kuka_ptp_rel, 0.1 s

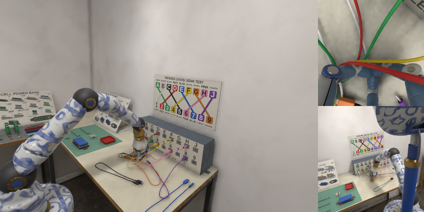R joints 8 38 9 90 9 38 74, 639 30 5, 26 18 -95, 17 -98 -14, 0, tips 0 -6 135, 8 3 135, -2 5 134. Torso joints 426. Base. Camera 29 -677 561, 70 67 -24, 70 -71 6

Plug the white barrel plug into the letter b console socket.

PTP_REL {A1 1.13, A2 -1.05, A3 0.30, A4 2.00, A5 0.43, A6 -0.74, A7 -1.19}
